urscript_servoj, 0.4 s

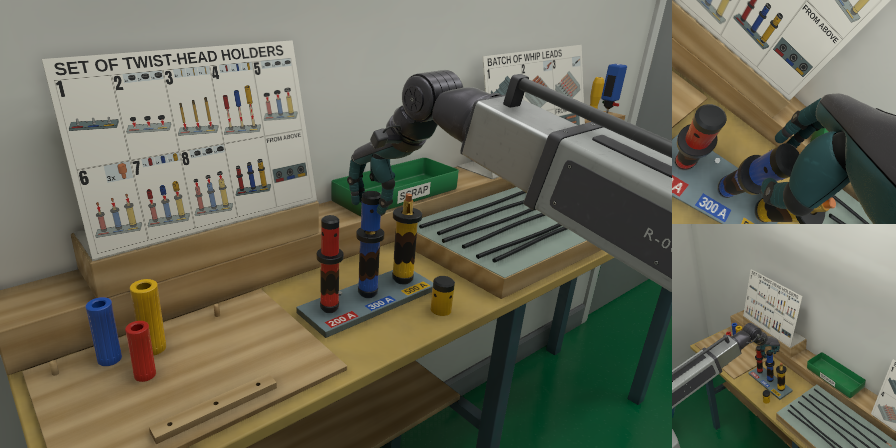R joints 8 101 97 0 -64 0, 722 -82 202, 0 0 -100, 99 -14 0, 42, tips 14 19 122, 24 76 123, 7 76 123, -8 32 78, -18 33 71. Torso joints 594. Base. Camera 146 581 572, 64 -64 -43, -71 -71 1
servoj([0.1439, 1.7594, 0.097, -0.0025, -1.1156, -0.0032])
rq_move(140)
set_thumb([0.014, 0.019, 0.122])
set_index([0.024, 0.076, 0.123])
set_middle([0.007, 0.076, 0.123])
set_ring([-0.008, 0.032, 0.078])
set_little([-0.018, 0.033, 0.071])
set_torso([0.594])
set_base([0.000, 0.000, 0.0000])

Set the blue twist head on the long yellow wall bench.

rq_move(178)
set_thumb([0.015, 0.026, 0.122])
set_index([0.024, 0.068, 0.123])
set_middle([0.006, 0.069, 0.123])
set_ring([-0.008, 0.031, 0.078])
